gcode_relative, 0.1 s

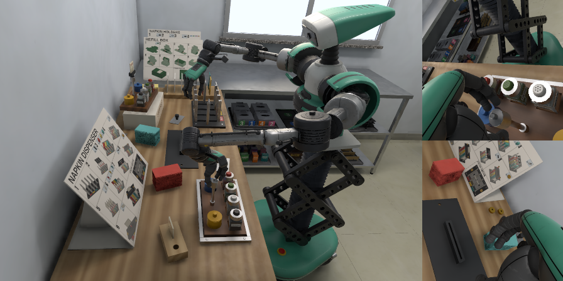R 558 -137 239, 0 0 -100, 76 65 1, 45, tips 15 17 124, 24 76 125, 6 77 125, -10 40 66, -22 39 59. L 503 333 135, -1 -1 -100, 70 71 -1, 35, tips 16 -22 124, 24 -71 125, 6 -72 125, -10 -41 62, -22 -40 56. Base. Camera 612 1064 751, -10 -84 -53, -99 8 7

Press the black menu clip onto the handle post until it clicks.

T1 G91 G1 X2.5 Y-20.6 Z10.0 A0.5 B-0.1 C0.5 S37.2
T1 M100 (thumb) 0.0 1.4 0.0
T1 M100 (index) 0.0 -3.2 0.0
T1 M100 (middle) 0.0 -3.3 0.0
T2 G91 G1 X1.2 Y-1.1 Z17.6 A0.0 B0.0 C2.5 S34.2
T2 M100 (index) 0.0 -1.1 0.0
T2 M100 (ring) 0.0 -0.2 1.0
T2 M100 (little) 0.6 0.3 1.1
